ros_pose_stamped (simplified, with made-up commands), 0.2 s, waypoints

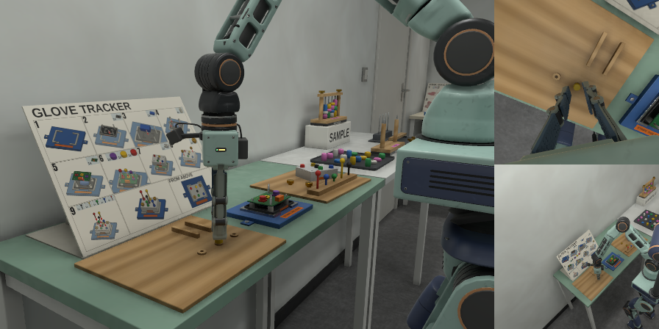R 396 225 868, 1 1 -100, 66 -75 0, 28. Base. Camera -53 812 1147, 54 -82 -22, -83 -55 1
pose: {position: {x: 0.3964, y: 0.2251, z: 0.8681}, orientation: {x: -0.937, y: -0.350, z: -0.005, w: 0.001}}
gripper: {position: 0.0280}
base: {forward: 0.0000, left: 0.0000, turn_left: 0.000}

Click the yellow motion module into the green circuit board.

pose: {position: {x: 0.3978, y: 0.2248, z: 0.8611}, orientation: {x: -0.936, y: -0.352, z: -0.004, w: 0.001}}
base: {forward: 0.0000, left: -0.0001, turn_left: 0.000}
